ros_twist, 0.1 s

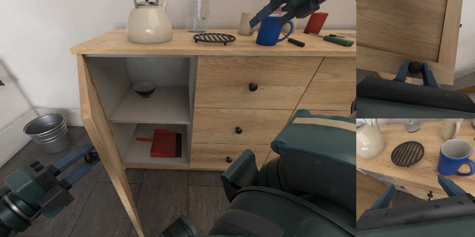R 304 -631 911, 75 -24 -62, -31 -95 -1, 110. L 398 -65 678, 28 -96 0, 0 0 100, 33. Camera 93 -59 963, 58 -54 -61, -68 -73 0

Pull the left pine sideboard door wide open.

right_twist: {linear: {x: -0.050, y: -0.154, z: 0.033}, angular: {x: 0.03, y: -0.01, z: 0.16}}
right_gripper: {position: 0.110}
left_twist: {linear: {x: 0.098, y: 0.215, z: 0.000}, angular: {x: 0.00, y: -0.01, z: 0.11}}
left_gripper: {position: 0.000}
